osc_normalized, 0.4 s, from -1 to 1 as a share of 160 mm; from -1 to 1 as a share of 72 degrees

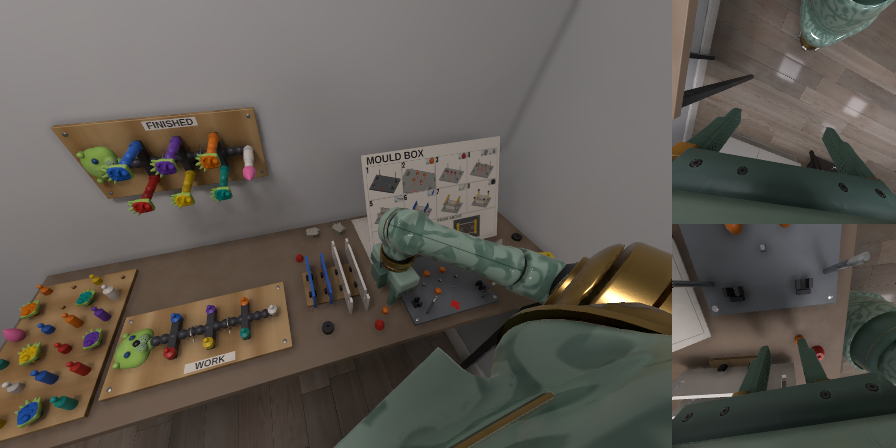R 314 -328 51, 0 1 -100, -97 23 0, 36. L 252 436 130, 2 -2 -100, -99 13 -2, 110. Base. Head -36 44. Camera 131 -48 579, 58 -42 -70, -59 -81 0

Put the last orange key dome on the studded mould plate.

[-0.052, 0.043, -0.053, 0.000, -0.004, 0.085, 0.34, 0.000, 0.000, 0.000, 0.000, 0.000, 0.000, -1.00, 0.000, 0.000, 0.000, 0.000, 0.000]
